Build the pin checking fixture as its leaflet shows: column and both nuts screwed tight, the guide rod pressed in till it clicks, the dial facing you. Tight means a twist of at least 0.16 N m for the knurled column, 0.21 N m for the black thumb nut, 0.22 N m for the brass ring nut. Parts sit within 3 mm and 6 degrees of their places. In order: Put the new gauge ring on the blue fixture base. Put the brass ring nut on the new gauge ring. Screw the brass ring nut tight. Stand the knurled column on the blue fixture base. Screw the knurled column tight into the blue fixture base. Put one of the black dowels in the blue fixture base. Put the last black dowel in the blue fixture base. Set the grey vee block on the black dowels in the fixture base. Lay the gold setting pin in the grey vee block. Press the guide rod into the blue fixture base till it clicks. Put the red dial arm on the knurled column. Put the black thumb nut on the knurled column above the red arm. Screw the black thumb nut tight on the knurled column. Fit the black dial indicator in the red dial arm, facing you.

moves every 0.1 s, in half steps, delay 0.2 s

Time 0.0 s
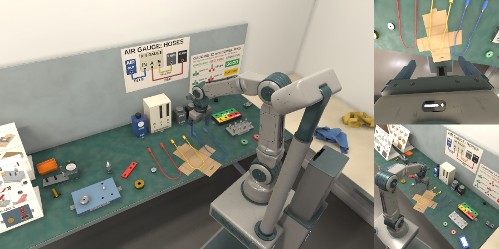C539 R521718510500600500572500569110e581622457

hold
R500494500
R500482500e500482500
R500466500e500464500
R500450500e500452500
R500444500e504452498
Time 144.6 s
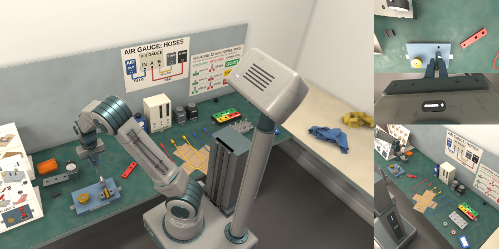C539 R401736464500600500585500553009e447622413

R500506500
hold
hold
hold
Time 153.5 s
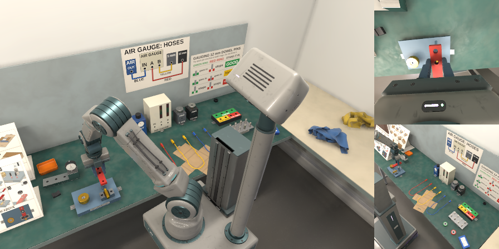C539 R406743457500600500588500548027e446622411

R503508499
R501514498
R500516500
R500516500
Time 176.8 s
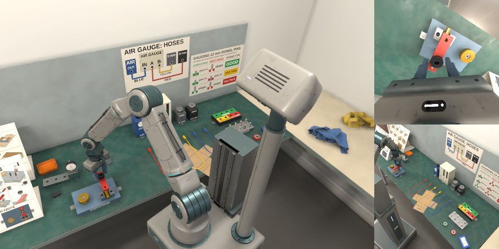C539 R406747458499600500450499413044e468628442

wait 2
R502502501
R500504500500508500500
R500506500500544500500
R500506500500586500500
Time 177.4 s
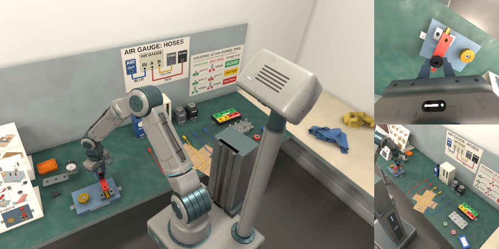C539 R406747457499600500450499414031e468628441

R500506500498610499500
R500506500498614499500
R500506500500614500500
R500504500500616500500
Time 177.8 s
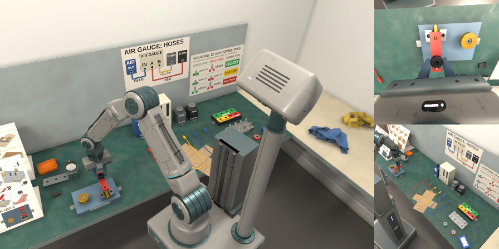C539 R406747458499600500410499456031e465626437

R500504500500616500500
R500504500500616500500
R500504500500616500500
R500504500498616499500
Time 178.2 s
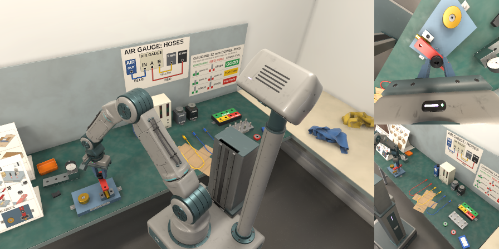C539 R406747458499600500410499543031e460625429

R498504499498614499500
R498504499500614500500
R498504499501616498500
R497504501498616499500
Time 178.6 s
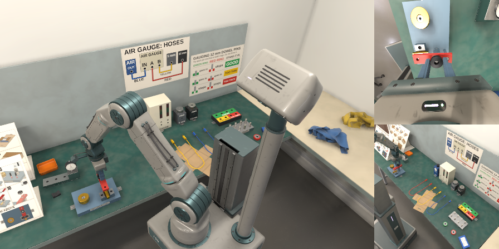C539 R406747457499600500458500591031e456625424

R497504501500616500500
R497504501500616500500
R499504502500616500500
R499504502500616500500
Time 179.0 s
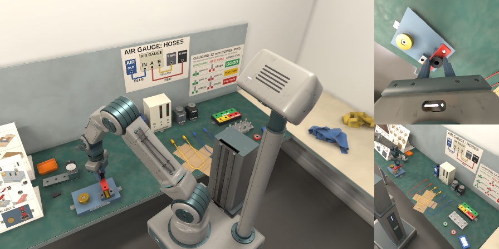C539 R406747457499600500545501589031e450625415

R499504502500616500500
R499504502500614500500
R499504502500614500500
R499502502500616500500
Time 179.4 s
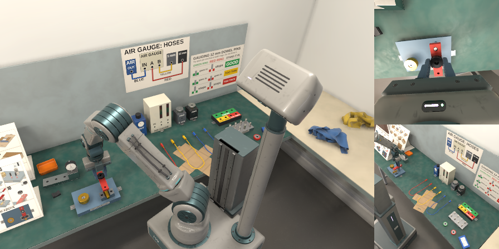C539 R406747457499600500592501539031e447627410

R499502502500616500500
R499502502500616500500
R501502503500616500500
R501502503501616498500
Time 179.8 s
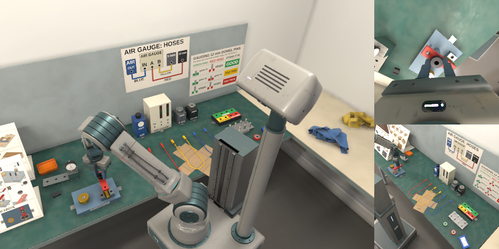C539 R406748457499600500588501452031e441631402

R501502503501616498500
R502502501500616500500
R502502501500616500500
R502502501498614499500
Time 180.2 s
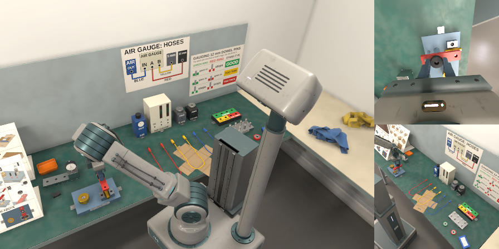C539 R406748457499600500536500407031e437634396

R502502501498614499500
R502502501498616499500
R502502501499616497500
R500502500499608497500
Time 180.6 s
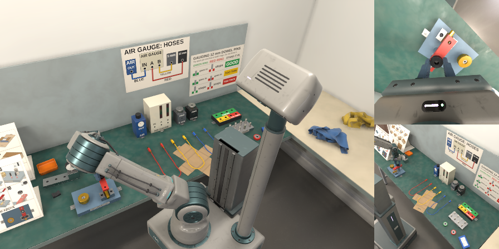C539 R406748458499600500449499414031e431641388

R500502500500570500500
R500502500500530500500
hold
hold
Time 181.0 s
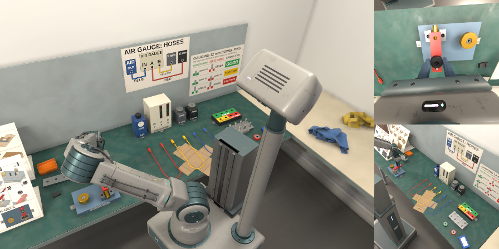C539 R406748458499600500413499450031e428645385

R500502500500500500515
R500502500500500500511
hold
hold
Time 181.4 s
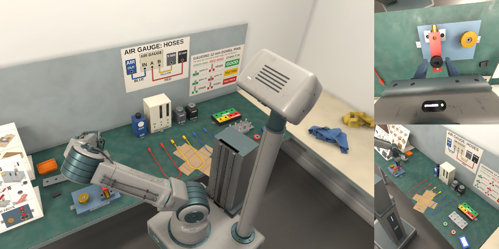C539 R406748458499600500413499451042e428646385

R501498498500492500500
R501498498500454500500
R500500500500414500500
R500500500500392500500
R500500500500388500500
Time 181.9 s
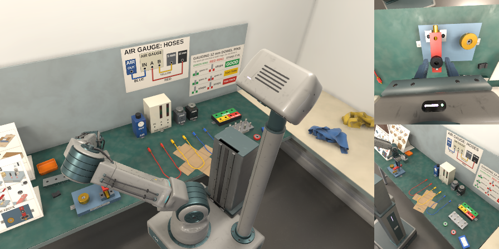C539 R406748457500600500425499434042e430643387

R500498500500386500500
R500500500499386502500
R500500500499386502500
R500500500500386500500
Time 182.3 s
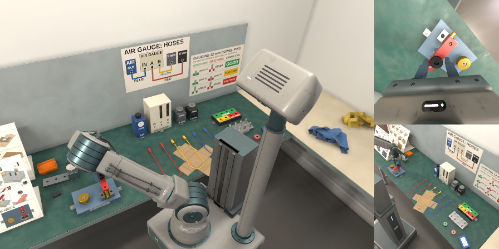C539 R406748458500600500494500400042e434637393

R500498500502386501500
R500500500500386500500
R502500501500388500500
R500500500500386500500
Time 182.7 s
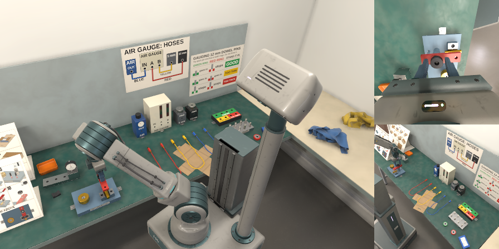C539 R406748457499600500568501427042e439632400

R500500500499386502500
R500498500499386502500
R500500500500388500500
R500500500500388500500
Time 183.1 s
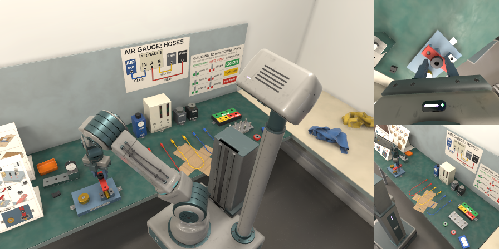C539 R406748458499600500600501498042e444628407

R500500500500386500500
R502498501500386500500
R500498500500386500500
R500500500500388500500
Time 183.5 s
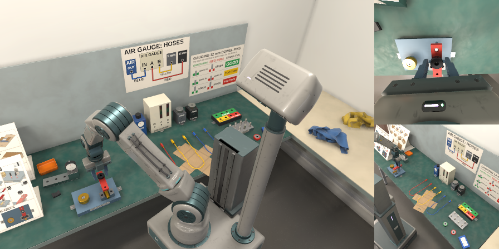C539 R406748458499600500571501570042e449626414

R500500500500388500500
R500500500500386500500
R500500500500386500500
R500500500500386500500
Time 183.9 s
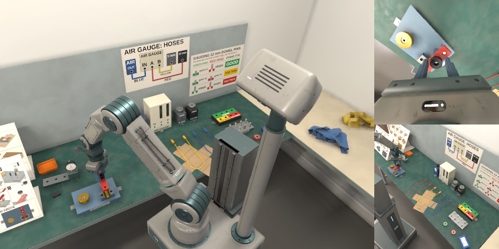C539 R406748458500600500500500600042e454625421

R500500500500388500500
R500500500500388500500
R500500500500386500500
R500500500499386502500
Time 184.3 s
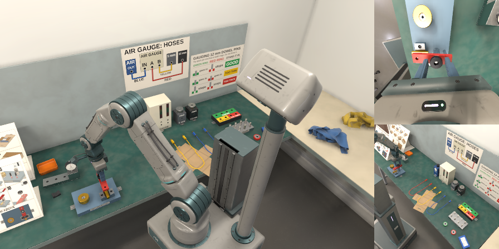C539 R406748458500600500428500569042e458625427

R501500498499388502500
R500500500500388500500
R500500500500386500500
R500500500500386500500
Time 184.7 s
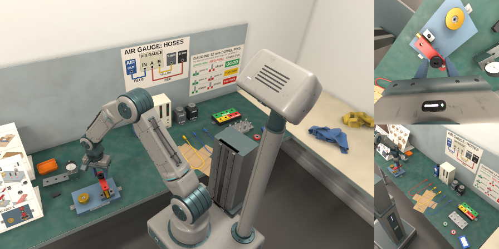C539 R406748457499600500400499497042e462626434

R502500501500386500500
R500500500500394500500
R500500500499432502500
R500500500499472502500
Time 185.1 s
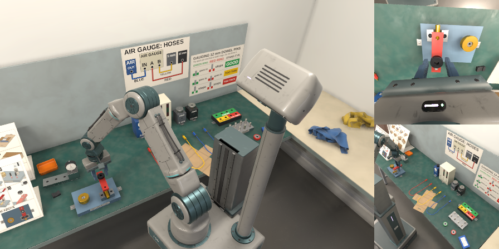C539 R406748458500600500433500426042e467628441

hold
hold
R500500500500502500480
R500500500
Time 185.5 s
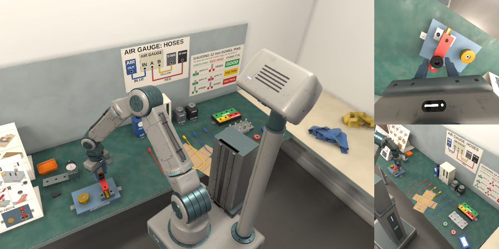C539 R406748458499600500450499413042e468628442

hold
hold
R500500500500508500500
R500500500500544500500
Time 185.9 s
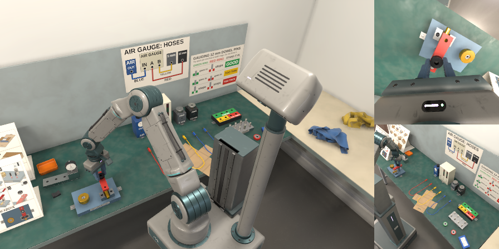C539 R406748457499600499450499413031e468628442

R500500500500586500500
R500500500501608498500
R500500500500612500500
R500500500500614500500
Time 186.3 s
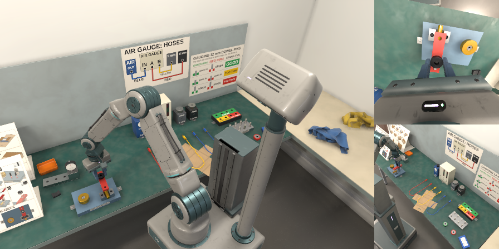C539 R406748457499600500415499447031e465627438

R500500500500614500500
R500500500500614500500
R500500500500614500500
R500500500500614500500
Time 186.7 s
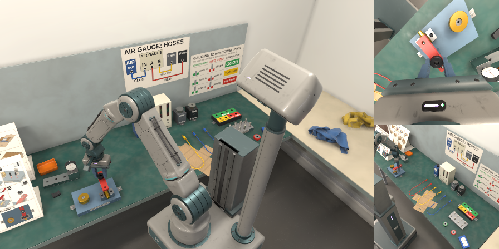C539 R406748458499600500403499525031e460625431

R500500500500614500500
R500500500498614499500
R500500500498612499500
R500500500500612500500
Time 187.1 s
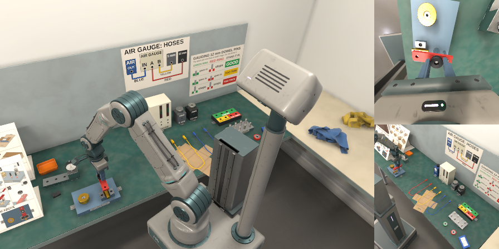C539 R406748457499600500451500587031e456625424

R497498501500614500500
R497498501500614500500
R499498502500614500500
R499498502500614500500
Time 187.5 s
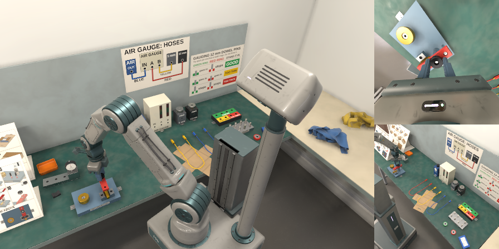C539 R406748457500600500518500598031e452625419

R499498502500614500500
R499498502500612500500
R499498502500612500500
R499498502500614500500
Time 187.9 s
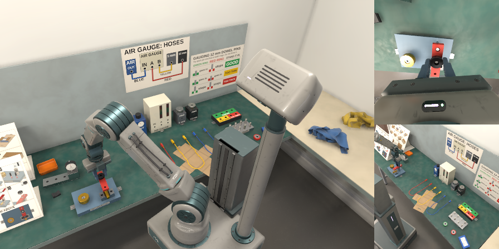C539 R406748457500600500588500547031e446627410

R499498502500614500500
R499498502500614500500
R499498502500614500500
R501498503500614500500
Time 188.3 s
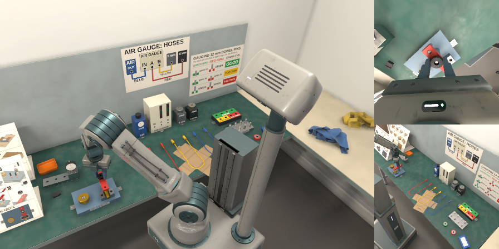C539 R406748457500600500598500479031e443629405

R501498503500614500500
R502498501500614500500
R502498501501614498500
R502498501501612498500
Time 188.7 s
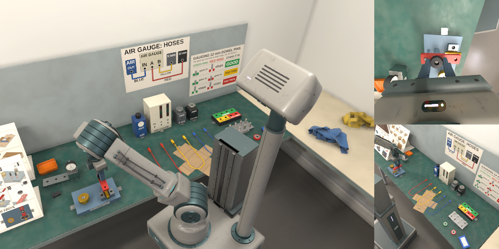C539 R406748457499600500553500415031e438633398

R502498501500612500500
R502498501500614500500
R500496500500614500500
R500496500498614499500
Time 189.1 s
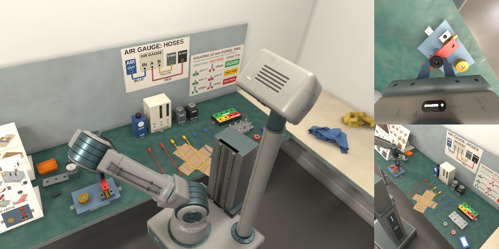C539 R406748458499600500467500406031e432640390

R500496500498606499500
R500496500500570500500
hold
hold
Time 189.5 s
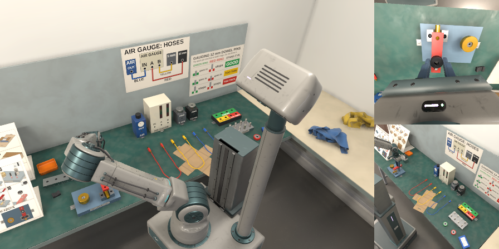C539 R406748458499600500414499448031e428645385

R500496500500500500500
hold
R500496500500500500515
R500496500500500500511
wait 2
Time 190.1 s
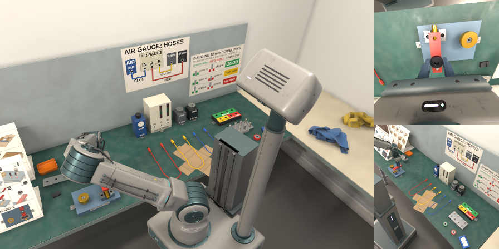C539 R406748458499600500413499450046e428645385

R501502498500492500500
R501502498500456500500
R502500501500416500500
R502498501500394500500e517474522
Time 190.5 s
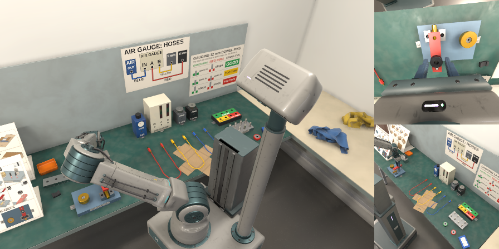C539 R406748457499600500416499446042e429644386

R500498500500390500500
R499500497500388500500
R500500500500388500500
R502500501500388500500
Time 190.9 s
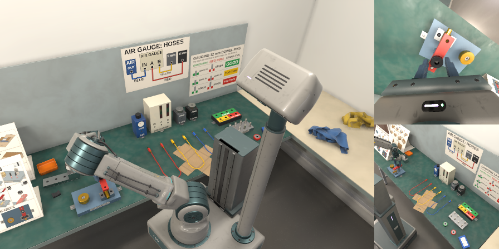C539 R406748457500600500464499407042e431640389

R500500500500388500500
R500500500499388502500
R500498500499390502500
R500498500500390500500
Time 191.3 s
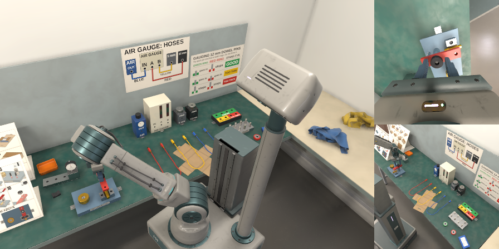C539 R406748458500600500549500413042e437634398

R500500500500388500500
R500500500500388500500
R502500501500390500500
R500498500500390500500
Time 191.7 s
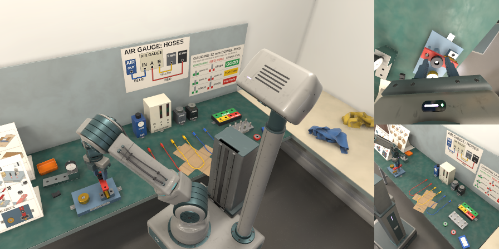C539 R406748457500600500593500464042e441630403

R500500500499388502500
R500500500499388502500
R502500501500390500500
R500498500500390500500
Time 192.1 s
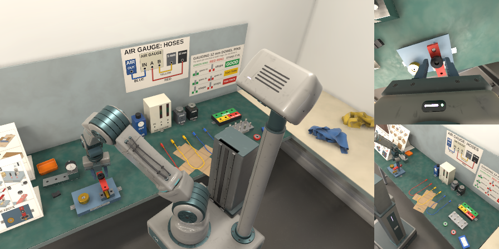C539 R406748458499600500587501549042e447627412

R500500500500388500500
R500500500500388500500
R500500500500390500500
R500500500500390500500
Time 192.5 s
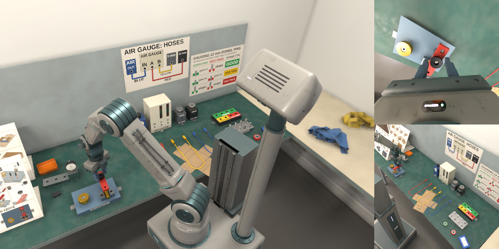C539 R406748458500600500536500593042e451626416

R500500500500388500500
R500500500500388500500
R500498500499390502500
R500500500499390502500
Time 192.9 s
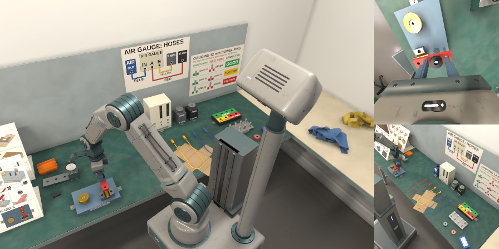C539 R406748458500600500450500587042e456625424

R500500500500390500500
R500500500500388500500
R500500500500388500500
R502500501500388500500
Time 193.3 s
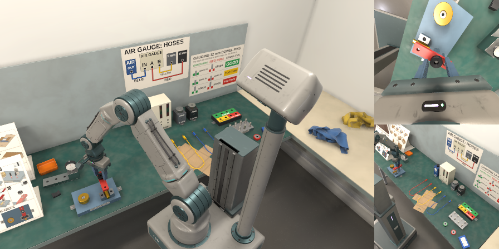C539 R406748458500600500404500527042e460625431

R501500498500396500500
R500500500499434502500
R500500500499474502500
hold
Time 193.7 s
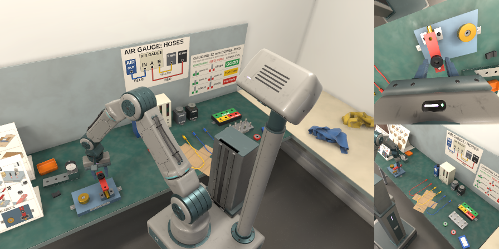C539 R406748458500600500411500454042e464626437

hold
R500500500500500500480
R500500500
hold
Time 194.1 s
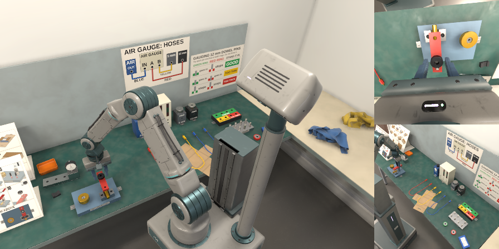C539 R406748458499600500413499450042e464626437

hold
R500500500500508500500
R500500500500544500500
R500500500500584500500
R500500500500606500500
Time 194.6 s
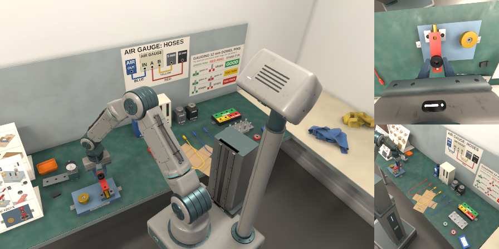C539 R406748458499600500413499451031e464626437

R500500500500612500500
R500500500500612500500
R500500500500612500500
R498500499500610500500
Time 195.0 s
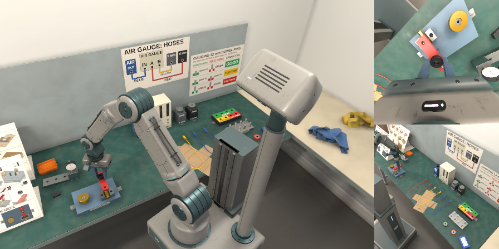C539 R406748458499600500401499516031e461625431

R498500499500610500500
R498500499500612500500
R498498499500612500500
R497498501500612500500
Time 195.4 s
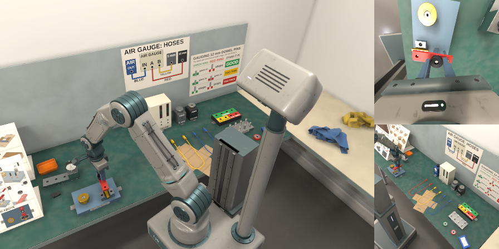C539 R406748458499600500449500586031e455625423

R497498501500612500500
R497498501500610500500
R497498501500610500500
R497498501500612500500
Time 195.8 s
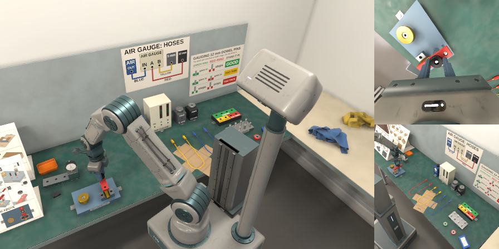C539 R406748457500600500526500597031e450625416

R499498502500612500500
R499498502500612500500
R499498502500612500500
R499498502500610500500
